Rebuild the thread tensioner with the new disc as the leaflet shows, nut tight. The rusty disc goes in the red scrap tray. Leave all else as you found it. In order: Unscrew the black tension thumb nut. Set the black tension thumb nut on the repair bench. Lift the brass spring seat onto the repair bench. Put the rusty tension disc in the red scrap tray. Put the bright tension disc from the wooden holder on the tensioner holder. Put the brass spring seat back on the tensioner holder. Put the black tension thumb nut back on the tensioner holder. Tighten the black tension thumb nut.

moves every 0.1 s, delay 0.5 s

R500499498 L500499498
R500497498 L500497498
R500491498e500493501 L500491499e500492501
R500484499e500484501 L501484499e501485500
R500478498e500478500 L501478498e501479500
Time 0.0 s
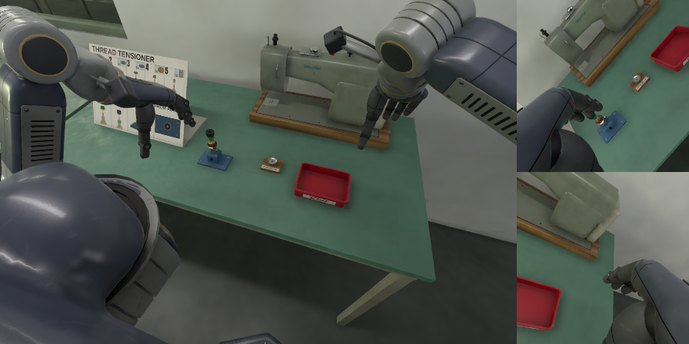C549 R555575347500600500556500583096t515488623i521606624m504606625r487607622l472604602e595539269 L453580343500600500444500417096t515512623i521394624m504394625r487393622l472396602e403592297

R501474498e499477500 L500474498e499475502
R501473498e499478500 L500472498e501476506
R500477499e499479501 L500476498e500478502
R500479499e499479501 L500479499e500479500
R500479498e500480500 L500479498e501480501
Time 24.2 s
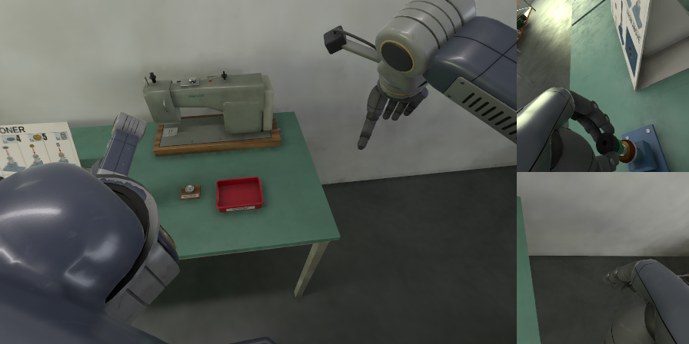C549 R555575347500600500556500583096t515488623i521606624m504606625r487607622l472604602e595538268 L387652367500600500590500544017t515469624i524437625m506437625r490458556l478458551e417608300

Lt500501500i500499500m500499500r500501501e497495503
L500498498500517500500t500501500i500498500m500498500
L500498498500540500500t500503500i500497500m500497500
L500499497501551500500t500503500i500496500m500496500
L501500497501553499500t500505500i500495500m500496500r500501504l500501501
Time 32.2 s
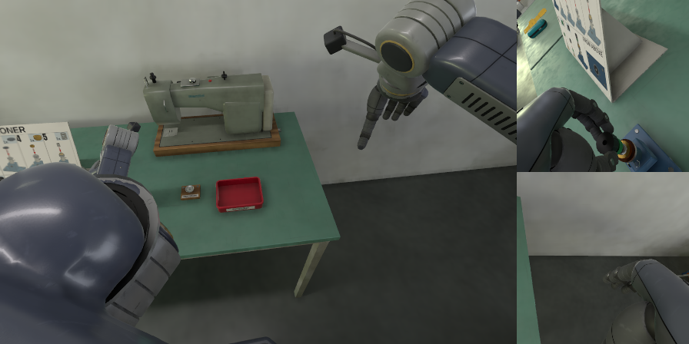C549 R555575347500600500556500583096t515488623i521606624m504606625r487607622l472604602e595538269 L387652367501600501600499501018t515469624i524435625m506436624r490458557l478458552e419615289

hold
Lt502486496i499506498m500505498r500499499
L500498498500499500500t501494498i499503499m500502499
L499498498500497500500t500501500i500499500m500499500r500501500e496494504
L499498498500512500500t500502500i500498500m500498500r500501500
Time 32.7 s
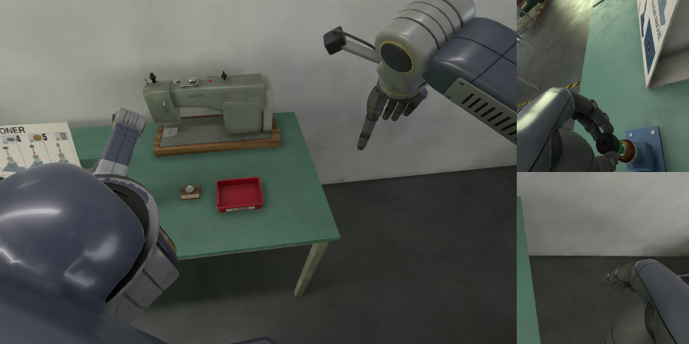C549 R555575347500600500556500583096t515488623i521606624m504606625r487607622l472604602e595538268 L387652367500600500585500553018t515469624i524435625m506436625r490458556l478458551e417607303

L499499498500536500500t500502500i500497500m500497500
L500499497500550500500t500502500i500497500m500496500
L501499497500553500500t500502500i500499500
L501499498500553500500m500499500
L501500499500554500500
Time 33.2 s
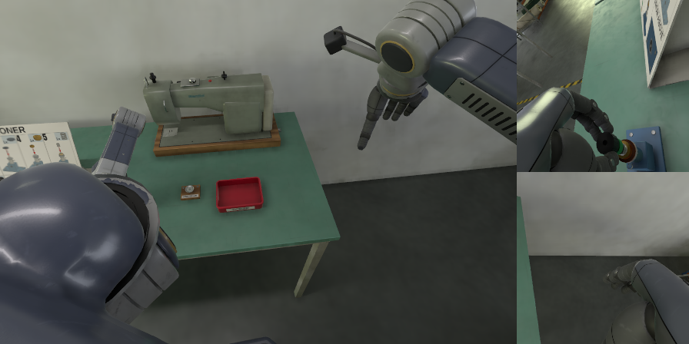C549 R555575347500600500556500583096t515488623i521606624m504606625r487607622l472604602e595538268 L387652367500600500583500555020t515470624i524435625m506435625r490458556l478458551e417605303

L502500499501554499500t500502500i500499500r500501502l500501501
L501499499501553499500m500499500r500501506l500501503
L500498498501550500500r500501505l500501503
L499499498501545500500l501502504e485480485
L499499499501542499500i500499500r500500502l501501505
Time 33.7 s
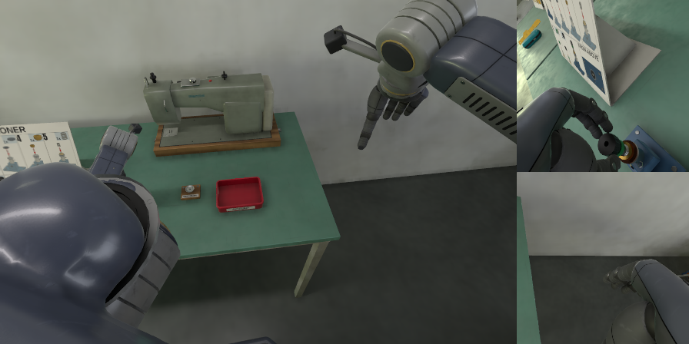C549 R555575347500600500556500583096t515488623i521606624m504606625r487607622l472604602e595538269 L386651367500600499597500474027t516474624i524432625m506431625r490458556l478458551e411610281

L499498499501541499500r500500502e489484505
L499498499501541499500r500500502
L499498500500542499500r500500502l500500502e495494524
L499498500500544500500r500500502e502502536
L500499500501547500500t499495500i500504500m500505500r500500502e505501545
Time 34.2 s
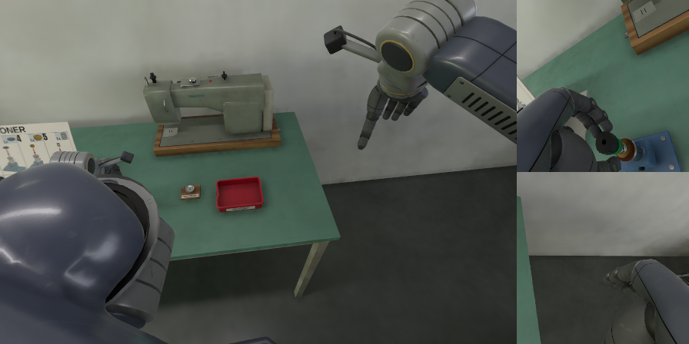C549 R555575347500600500556500583096t515488623i521606624m504606625r487607622l472604602e595538269 L387652366499600499535499406030t516476624i524431625m506430625r490460561l478460555e404602264

L501500499501549499500t500489500i500510500m500511500
L501499499500546500500i500510500
L500497499500532500500t500500499i500498500m500499499l500500499
Lt500494497i499499499m500500498r500500498l500500498e505495520
L500499497500485501500t500490496i499500499m500501498r500500497l501500497
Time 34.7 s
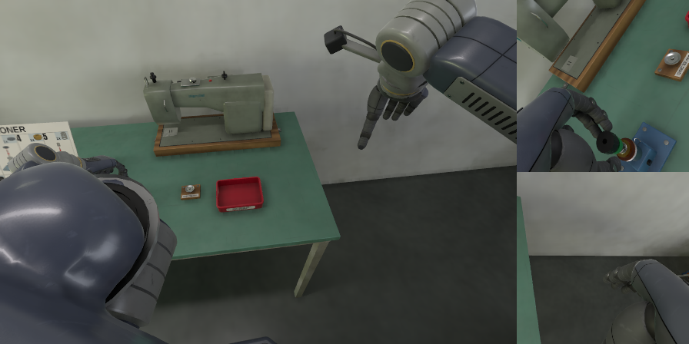C549 R555575347500600500556500583096t515488623i521606624m504606625r487607622l472604602e595538269 L386651366499600499458499409030t515476624i524430625m506430625r490460565l479461560e401598273

L500500497500463501500i499503499
L501499497500452500500t501489498i499505499m500505499r500500497l501499497
L501499498500448500500t502489498i499506499m500507498r500500497e513529454
L502499499501448500500t503488497i499507498m500508497l500500498e519530464
L501499499501451501500t503488496i499508498r500500497l500500498
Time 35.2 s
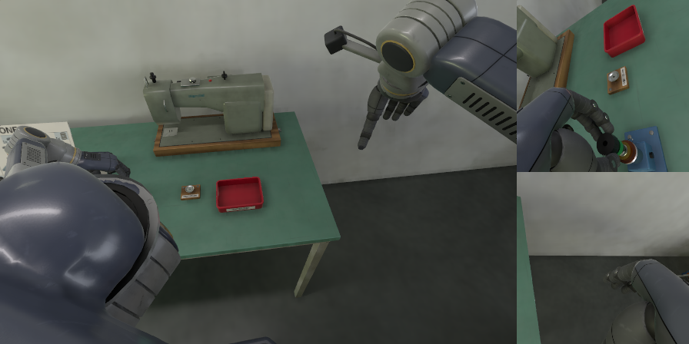C549 R555575347500600500556500583096t515488623i521606624m504606625r487607622l472604602e595538268 L386651366500600500411500454022t516471624i524434625m506435625r490460565l478461559e401591294

L501499499500453501500t503486496i499509498m500509497l500500498e519521485
L501498499501453500500i499508498r500499497l500499498
L501498500501452500500l500499498
L501499500500450501500e519517516
L500499499500449501500t503485495r499499499l500499498
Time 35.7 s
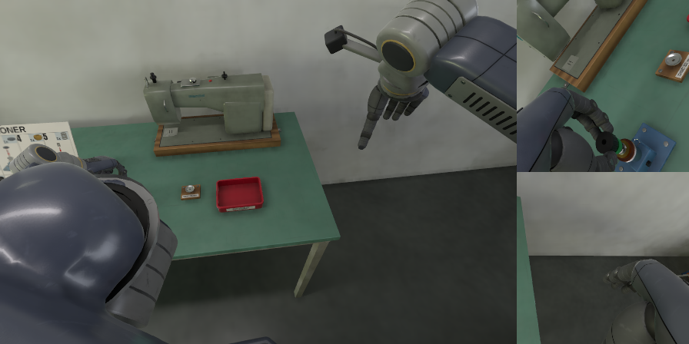C549 R555575347500600500556500583096t515488623i521606624m504606625r487607622l472604602e595538269 L386652366500600499476499403018t514468624i524435625m506435625r490460561l479460555e406606271

L500498499500448501500
L500498500499446500500
L499499500499445500500r500498499
L500499499499446501500e499483551
L500499499499446501500e495474551
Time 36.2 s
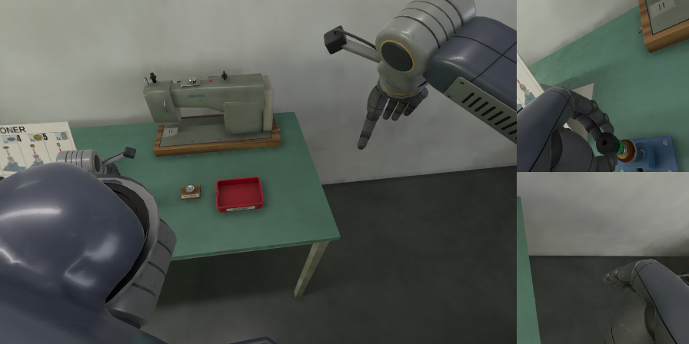C549 R555575347500600500556500583096t515488623i521606624m504606625r487607622l472604602e595538269 L387651367501600500562500421018t514469624i524436625m506436625r490459557l478459552e417616270

L500498499499450501500t502489497i499505499m500505498e495470547
L500498498499468500500t501497500i500501500m500501500r500501500
L500498498500491500500t500501500i500499500m500499500e497490509
L499498498500520500500t500502500i500498500m500498500
L499499498500543500500t500503500i500497500m500497500
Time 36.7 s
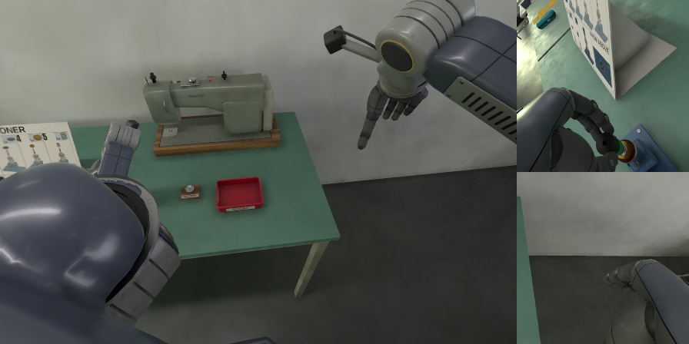C549 R555575347500600500556500583096t515488623i521606624m504606625r487607622l472604602e594538269 L387651367501600501600499510018t514469624i524436625m506436625r490457556l478458551e418614291

L500499497500552500500t500503500i500497500m500496500
L501499497500554500500m500497500
L501499498500554500500
L501499499500554500500t500501500i500499500r500500503l500500502
L501500499500554499500t501501500r500501504l500501503
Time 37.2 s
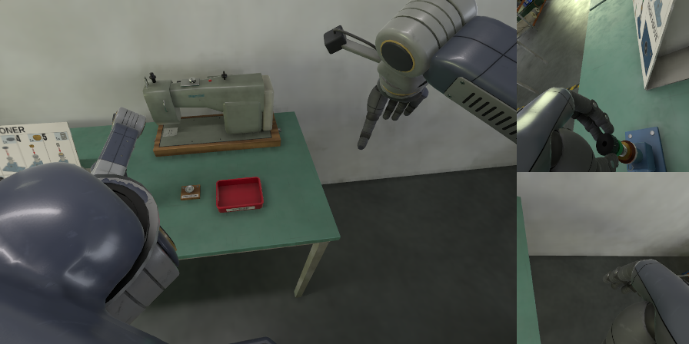C549 R555575347500600500556500583096t515488623i521606624m504606625r487607622l472604602e595538268 L386651367500600500590500544022t514472624i524435625m506434625r490458556l478458551e415606300

L500499499501553499500i500499500r500502507l501502506
L500498499501548500500t501501500m500499500l500501504e486483479
L499498498501543500500i500499500r500500504
L499499498501541499500t500501500r500500502l500500502
L498498499501541499500r500500502e490485507
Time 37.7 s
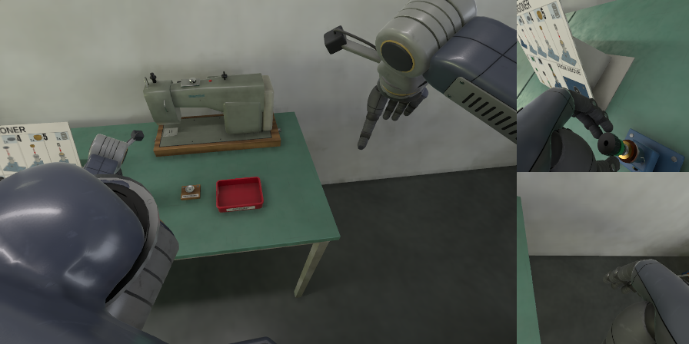C549 R555575347500600500556500583096t515488623i521606624m504606625r487607622l472604602e595538269 L387651367500600499586500448028t514475624i524432625m506431625r490458557l478458551e409609274

L499498500501542499500
L499498500501543500500r500500501l500500501e498497528
L499498500501545500500t500499500m500501500r500500501l501501502e505504539
L500499499500548500500t500491500i500508500m500509500e504497549
L501500499500550500500t500498500i499500500m500501500
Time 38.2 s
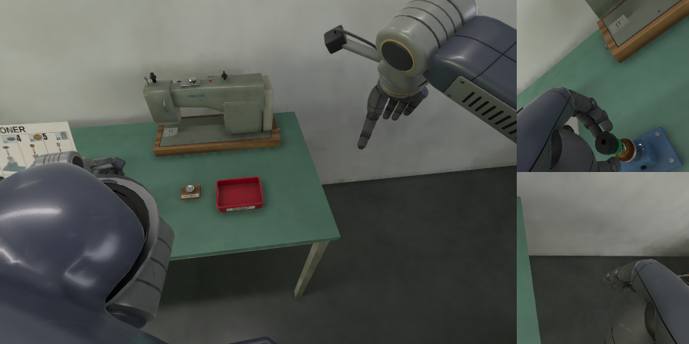C549 R555575347500600500556500583096t515488623i521606624m504606625r487607622l472604602e595538269 L387651366500600499515499401031t515476624i524430625m506430625r490459564l478460557e402599264

L500498500501541500500t500498500i499502500m500502500
L500497499500525500500t500496500m500499500
L500498497500502500500t500496500i500499500e503501505
L500500497500475500500t500499500i501500500e502520472
L500500497500457501500t501494498i500503500m500504499r500500499l500500499
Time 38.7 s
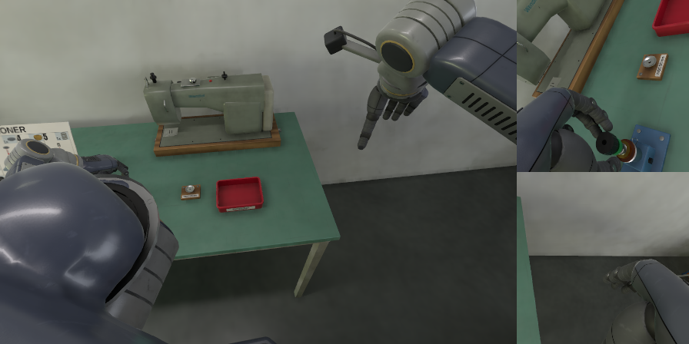C549 R555575347500600500556500583096t515488623i521606624m504606625r487607622l472604602e595539269 L386652366500600499436499423027t515474624i524432625m506432625r490460566l479461559e401597280

L501499497500450501500t501488496i499507499m500507498r500500497l500500497
L502499498500448500500t502483495i499509498m500510497e515530458
L501499499501449500500t502485495r500500497l501500497e520529469
L501498500501452500500r500500497l501499497
L501498499501453500500e519520489
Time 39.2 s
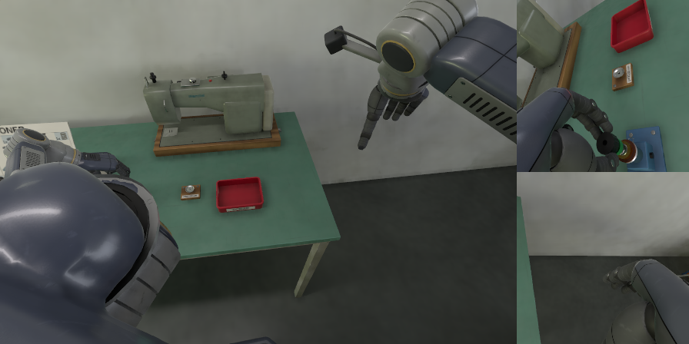C549 R555575347500600500556500583096t515488623i521606624m504606625r487607622l472604602e595538268 L386652366500600500420500440023t515471625i524432625m506433626r490460566l479461560e401594288

L501498499501453500500r500500497l500500498
L501498500500452501500r500500497l500500498
L500498500499450501500e517514521
L500498500500448501500r500499497l500499498
L500498500500446501500
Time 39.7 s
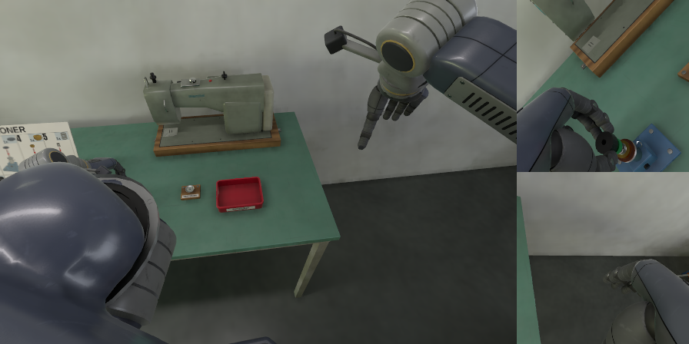C549 R555575347500600500556500583096t515488623i521606624m504606625r487607622l472604602e595538269 L386652366500600499501499400018t515468624i524435625m507435625r490460562l479461556e409609268

L499498499499446501500
L499498499499446501500r499499499l500499499
L500498499499446500500e496479552
L499498499499445500500e492469552
L499498499499457501500t502484495r500498499
